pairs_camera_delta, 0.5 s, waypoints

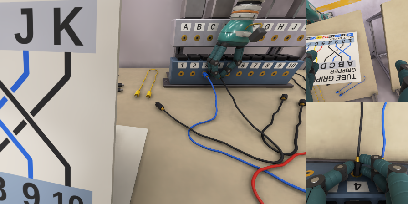R 229 -98 375, -6 83 56, -99 1 -13, 8, tips 0 -13 145, 12 12 146, -12 12 147. L -449 -177 -40, -1 82 57, -95 -18 24, 126, tips 0 75 145, 12 -74 147, -12 -74 147. Base. Head 0 36. Camera 202, 0 -81 -58

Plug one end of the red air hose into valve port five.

R: position x=+0 y=+1 z=-2 rotation rx=-0.1 ry=+0.0 rz=+0.0 grip=+14 thumb thumb_x=+0 thumb_y=-7 thumb_z=+1 index index_x=+0 index_y=+7 index_z=+0 middle middle_x=+0 middle_y=+6 middle_z=+0 | L: position x=+1 y=-1 z=+0 rotation rx=+0.4 ry=+0.5 rz=-0.1 | base forward=+0 left=+0 turn_left=+0.0
